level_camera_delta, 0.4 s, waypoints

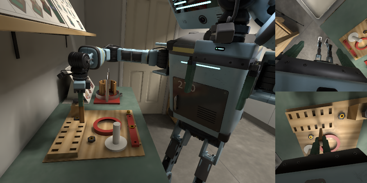R -251 315 649, -1 100 -1, -28 1 96, 11. L 186 110 324, 0 100 0, -69 0 72, 110. Base. Camera 494, 3 34 94, 100 -8 0

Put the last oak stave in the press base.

R548491653501484499489 L500500500500500500500
